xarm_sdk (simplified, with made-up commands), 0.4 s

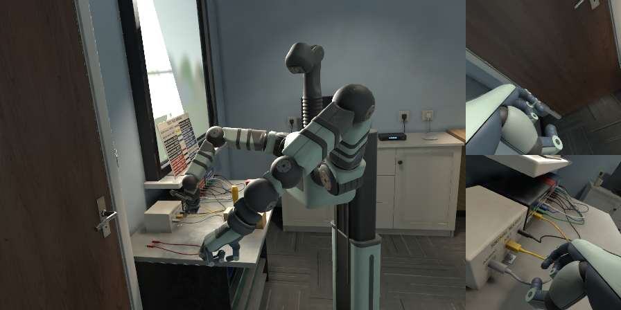R 496 -431 78, 41 -20 -89, -55 -83 -7, 9, tips 14 24 91, 15 55 92, 5 36 62, -8 34 55. L 478 382 306, -3 -17 -99, -99 16 0, 13, tips 14 -21 91, 14 -58 92, 6 -37 62, -8 -34 56. Base. Camera 577 1074 739, -20 -95 -25, -97 23 -8
right.set_servo_cartesian([496.1, -431.2, 77.9, -175.3, -26.7, -35.9])
right.set_gripper_position(94)
right.move_thumb(14.4, 23.9, 90.6)
right.move_index(14.7, 54.7, 91.7)
right.move_middle(5.3, 36.2, 62.5)
right.move_ring(-8.4, 33.8, 55.4)
left.set_servo_cartesian([477.5, 382.0, 305.8, 179.9, -9.8, -99.4])
left.set_gripper_position(142)
left.move_thumb(14.2, -21.3, 90.6)
left.move_index(14.1, -57.6, 91.6)
left.move_middle(5.5, -37.0, 62.4)
left.move_ring(-8.1, -33.9, 55.8)
base.move(0.0, 0.0, 0.0)

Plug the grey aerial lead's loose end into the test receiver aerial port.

right.set_servo_cartesian([454.0, -410.1, 105.1, -175.4, -26.6, -36.0])
right.set_gripper_position(97)
right.move_thumb(14.3, 23.2, 90.4)
right.move_index(15.0, 55.2, 91.3)
right.move_middle(5.3, 36.2, 62.7)
right.move_ring(-8.4, 33.7, 54.9)
left.set_servo_cartesian([477.4, 382.1, 305.9, 180.0, -9.8, -99.4])
left.set_gripper_position(148)
left.move_thumb(14.2, -21.2, 90.6)
left.move_index(14.0, -57.5, 91.6)
left.move_middle(5.5, -36.4, 61.7)
left.move_ring(-8.9, -33.9, 56.3)
base.move(0.1, 0.0, 0.0)
